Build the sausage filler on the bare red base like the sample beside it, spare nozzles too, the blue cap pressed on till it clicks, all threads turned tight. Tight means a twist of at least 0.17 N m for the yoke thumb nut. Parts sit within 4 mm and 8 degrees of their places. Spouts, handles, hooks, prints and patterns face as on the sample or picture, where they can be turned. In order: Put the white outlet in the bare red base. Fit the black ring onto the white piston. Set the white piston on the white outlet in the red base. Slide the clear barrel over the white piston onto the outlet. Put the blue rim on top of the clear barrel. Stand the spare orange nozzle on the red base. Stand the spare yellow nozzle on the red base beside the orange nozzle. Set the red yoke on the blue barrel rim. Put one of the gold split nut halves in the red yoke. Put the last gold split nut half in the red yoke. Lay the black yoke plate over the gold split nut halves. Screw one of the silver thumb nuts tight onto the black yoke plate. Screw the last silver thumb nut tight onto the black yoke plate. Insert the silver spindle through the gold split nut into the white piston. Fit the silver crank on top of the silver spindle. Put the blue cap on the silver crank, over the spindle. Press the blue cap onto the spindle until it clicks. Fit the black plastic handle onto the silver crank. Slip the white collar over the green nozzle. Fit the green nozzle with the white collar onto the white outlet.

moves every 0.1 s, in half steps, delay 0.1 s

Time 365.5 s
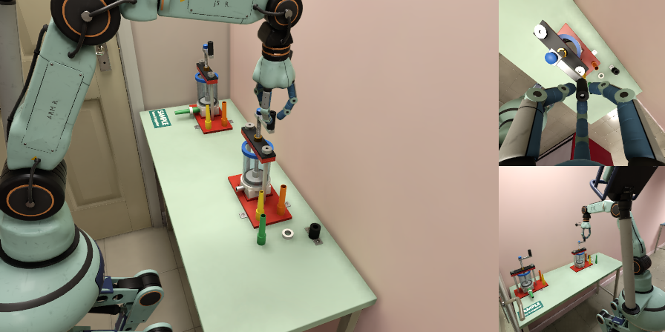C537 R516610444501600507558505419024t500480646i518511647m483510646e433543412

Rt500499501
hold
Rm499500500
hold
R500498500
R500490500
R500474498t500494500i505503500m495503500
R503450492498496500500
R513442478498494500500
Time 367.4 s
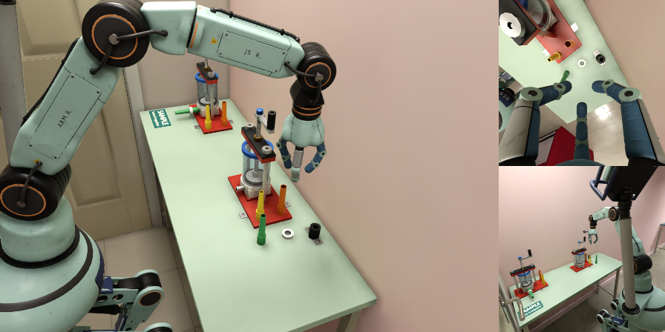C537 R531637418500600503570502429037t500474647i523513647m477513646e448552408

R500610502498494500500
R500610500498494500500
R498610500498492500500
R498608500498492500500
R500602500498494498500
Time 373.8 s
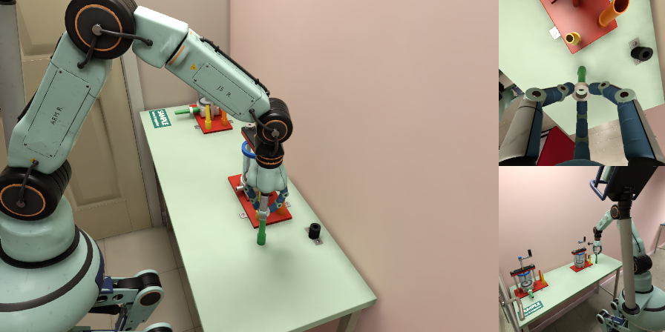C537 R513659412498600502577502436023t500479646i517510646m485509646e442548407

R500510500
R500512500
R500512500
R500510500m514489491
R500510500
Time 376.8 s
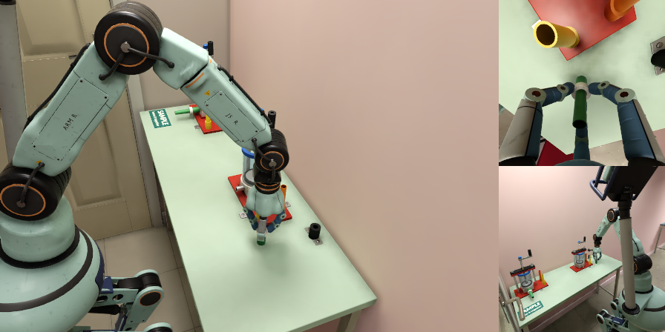C537 R513677411498600502576502436023t500479646i517510646m484509646e451554408

R500510500
R500508500
hold
R500500500i487490493
hold
hold
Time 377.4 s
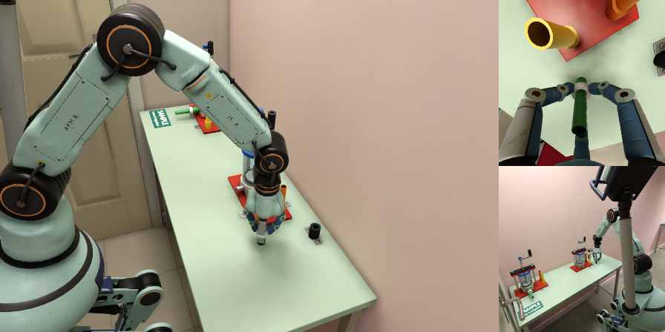C537 R513678412498600502577502436023t500478646i517510646m484508646e451555408

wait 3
Rt500507497i493495497m507495496
Rt500501500i499500500m501500500
Rt500498500i502501500m498501500
Rt500496500i504502500m496502500
hold
hold
Ri502501500m496502500
Ri501501500m497502500
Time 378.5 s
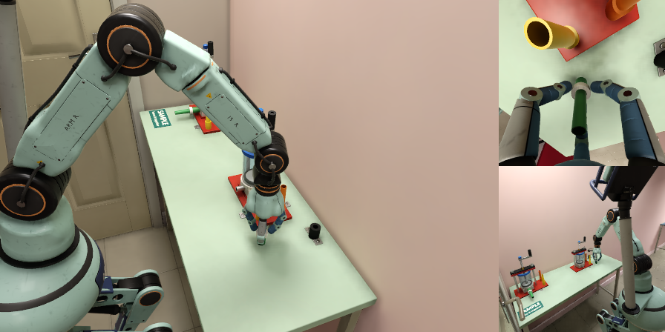C537 R513678412498600502577502436033t500474647i522512646m480511646e451555408

Ri501501500
hold
hold
R500494500
R500482500
R500458500
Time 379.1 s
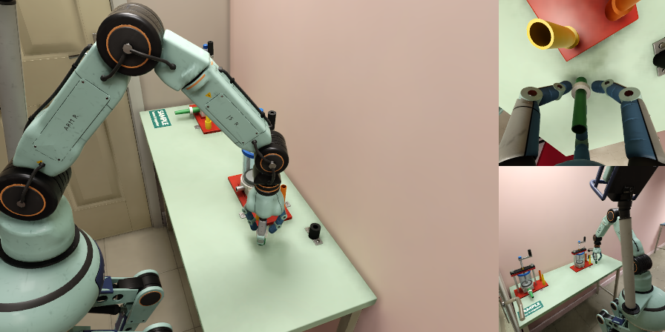C537 R513677412498600502577502436035t500474646i523513646m478512646e450554408

R500436498t500497500i503502500m497502500
R499430494511496510500
R500436488523490521500t500497500
R501448482536486531500
R499462480544484535500
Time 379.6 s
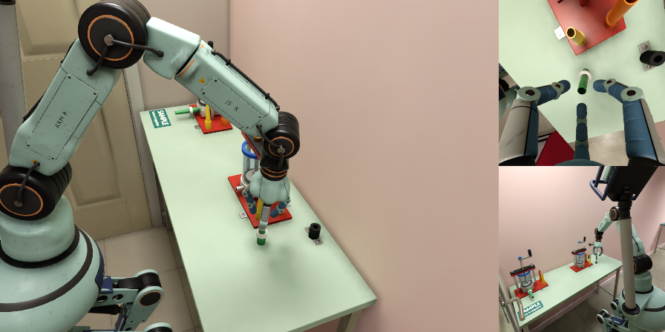C537 R512660410485598516579522442042t500471647i525514646m475514646e448552403

R499476480550484529500
R499486480554486520500
R499494482559490510500
R496500483562496503500
R496506483561500495500
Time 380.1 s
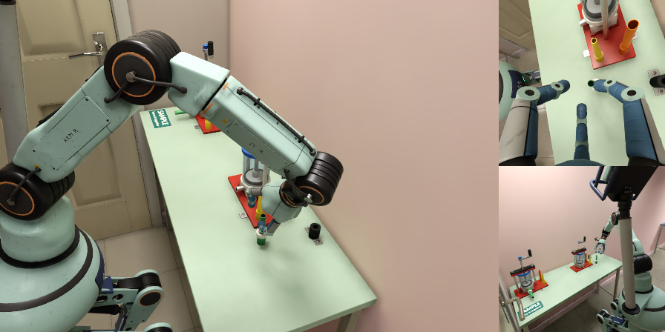C537 R511655406467575558578556472042t500470647i525514646m475514646e460563391

R495510481559504486500
R493514481556510478500
R492518483555514469500
R492522485551518467500
R494526487548520464500
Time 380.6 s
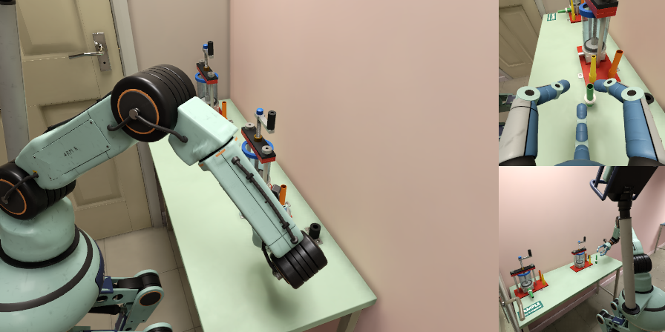C537 R510658402488541591588546492042t500470647i525514646m475514646e465571377

R492534487538526457500
R492540485529532454500
R492542487525534451500
R493542491523534453500
R498534502518526462500
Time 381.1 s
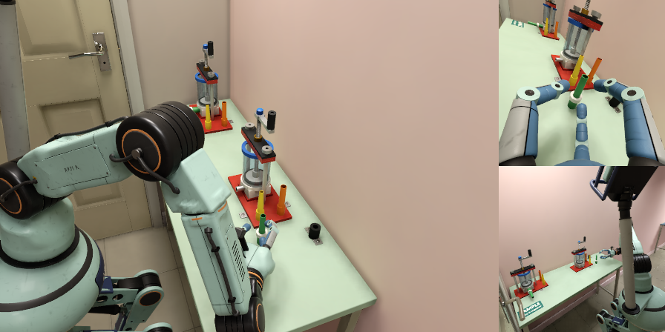C537 R509668399526509596596510473042t500470647i525514646m475514646e468583366

R504524513512518473500
R505512519506510487500
R504504517
R503500510
hold
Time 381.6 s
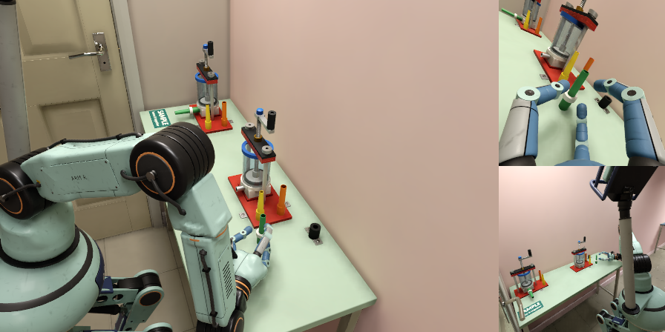C537 R511670403535500594594500465042t500470647i525514646m475514646e471588366

hold
hold
R501500504502500500500
R503500510
R505500519
R507500525
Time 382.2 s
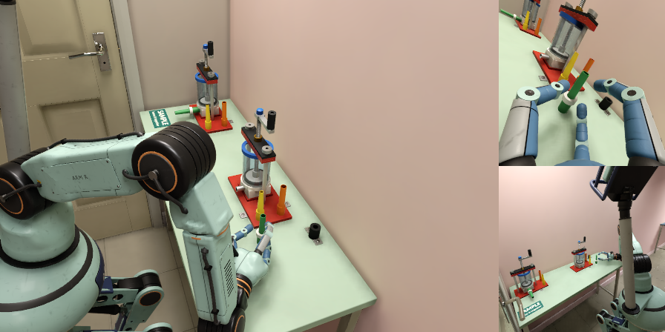C537 R511670405535500594594500465042t500470647i525514646m475514646e472588368

R507500525
R507500523
R506500517
R505500511
hold
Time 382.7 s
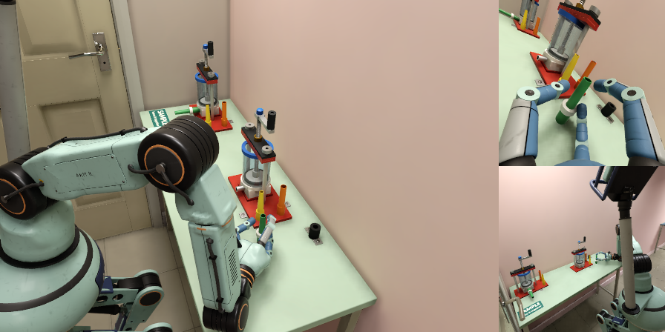C537 R513671410535500594594500465042t500470647i525514646m475514646e473588371

hold
Rt500506500i495497500m504498500
Rt500512500i490494500m510495500
Rt500512500i490494500
Rt500511500i490494500m510494500
Rt500502500i495498500m504497500
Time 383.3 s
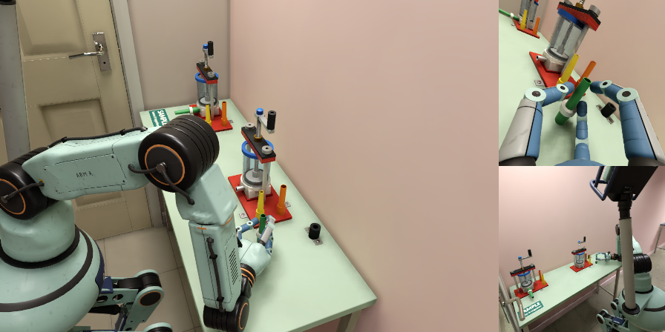C537 R513670410535500594594500465024t500481647i517510647m482511647e473588372

Rt500499500i501500500m504497500
Rt500505498i496497498m503497498
Rt500512495i491493495m509494495
Rt500516493i484490491m514491491
Rt500516493i484490491m515490491
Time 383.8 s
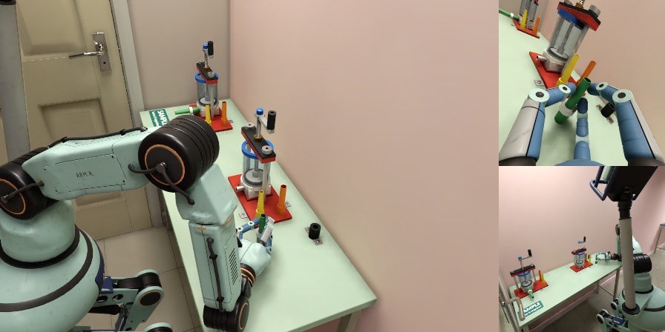C537 R513670410535500594594500465016t500482647i512509646m488509646e473588372

Ri489490493m510490494
Ri492491494m507492495
hold
hold
R500492500
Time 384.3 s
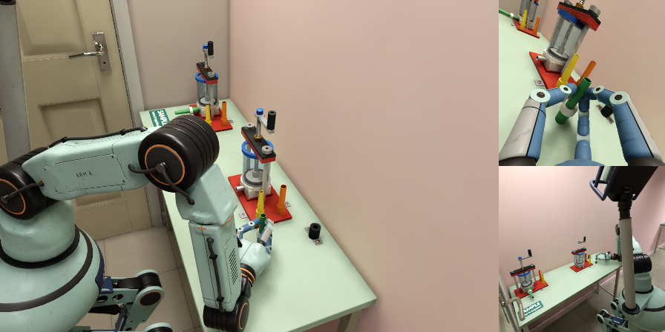C537 R513670410535500594594500465009t500482647i507508643m494508643e473588372

R500486502
R495480505496490499500
R490476511488478498500
R483474520480466497500
R480472527474456496500
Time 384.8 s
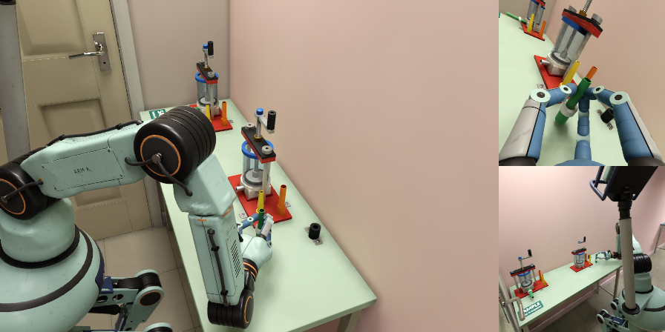C537 R511666412525505597597498475009t500482647i507508643m494508643e470581374

R477470531470450496500
R475470533468448497500
R475472535468448497500
R475474535468446495500
R473478535469448492500
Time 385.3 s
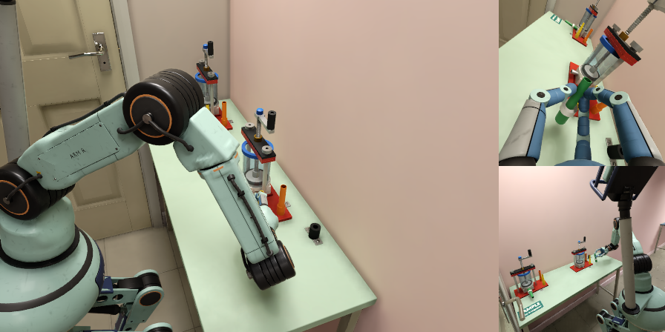C537 R503659421480532592597494523009t500482647i507508643m494508643e466570386

R473480536470448486500
R473486536471448478500
R475490535474448472500
R473492535474448470500
R473494535474448470500
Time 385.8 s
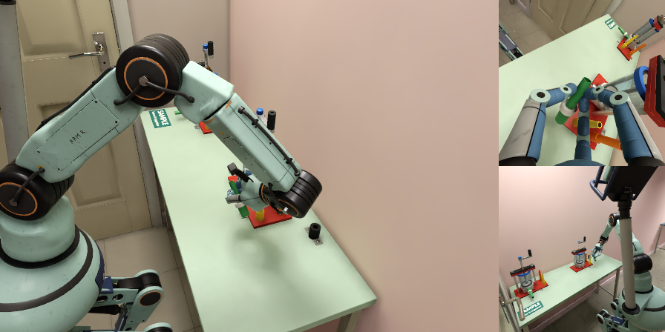C537 R495656429451561562573491568009t500482647i507508643m494508643e459561401

R473498536474448470500
R471504536474448470500
R468508538479448463500
R464510539488448458500
R462516539492448454500
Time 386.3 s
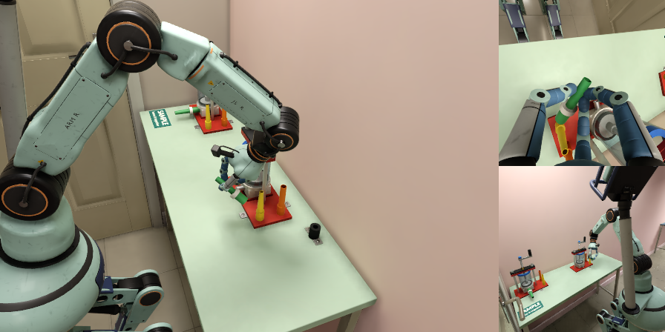C537 R487657438454587521529492595009t500482647i507508643m494508643e445550413

R462522539495448453500
R462526539496448455500
R462532537496450455500
R469542530496456459500
R474552525497464467500
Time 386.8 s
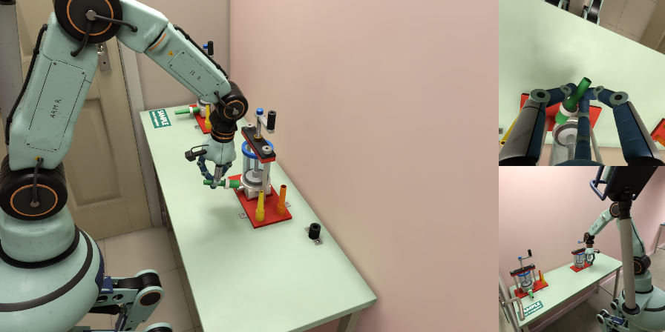C537 R478665447490599502478495597009t500482647i507508643m494508643e429542416

R488558516499480482500
R499558506
R506540501
R506520501
hold
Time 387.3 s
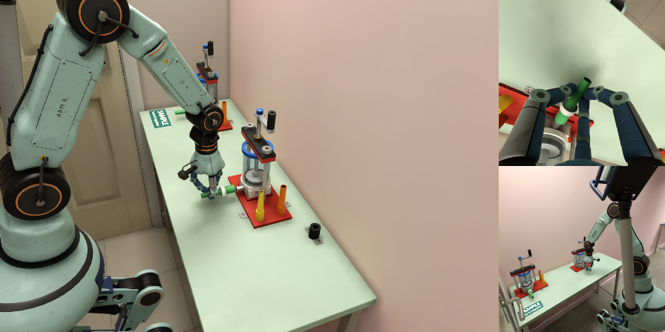C537 R476678450501600500466500594009t500482647i507508643m494508643e434546420

R502502500
hold
hold
hold
R500500502
R502500502
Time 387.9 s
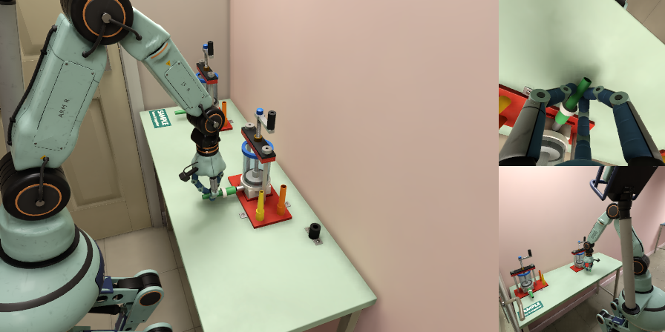C537 R477679450501600501466500594009t500482647i507508643m494508643e434546420

R504500503500498500500
R506500503
R508500503
R510500503
R510500503
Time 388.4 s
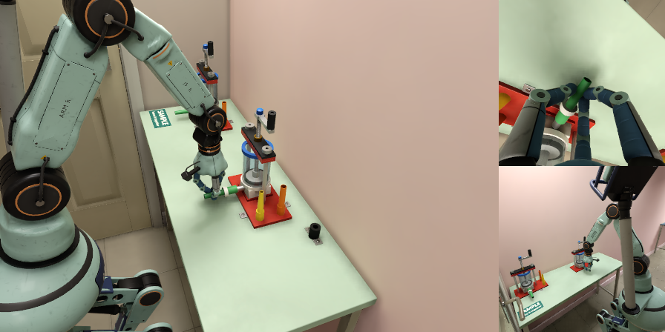C537 R479679451501600501465500594009t500482647i507508643m494508643e435546421

R510500503
R512500504
R512500504
R512500504
R512500504
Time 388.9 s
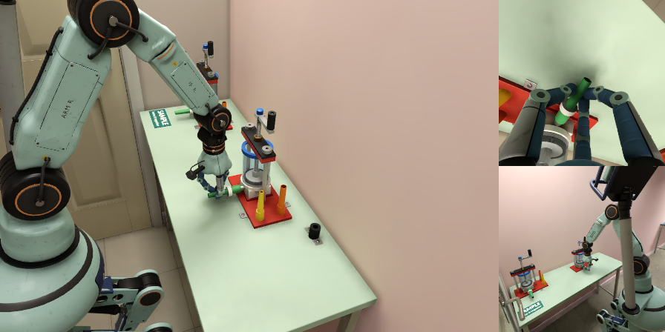C537 R481679452501600501465500594009t500482647i507508643m494508643e437548421

R510500503
R510500503
R510500503
R510500503
R506500503
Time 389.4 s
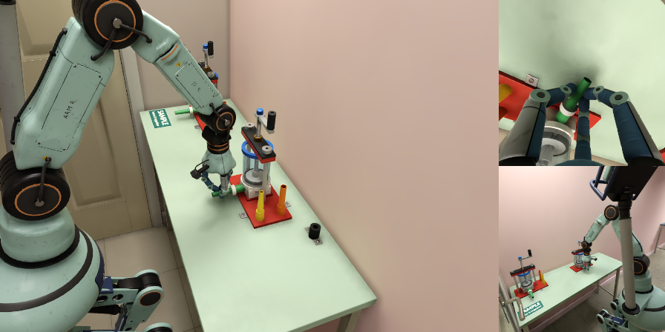C537 R484679453501600500465500594009t500482647i507508643m494508643e438549422

hold
R500500500
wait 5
Rt500514493i493492494m506493495
Rt500507496i499496498m500496499
Rt500497498i510502502m490502502
Rt500492499i516505503m484506503
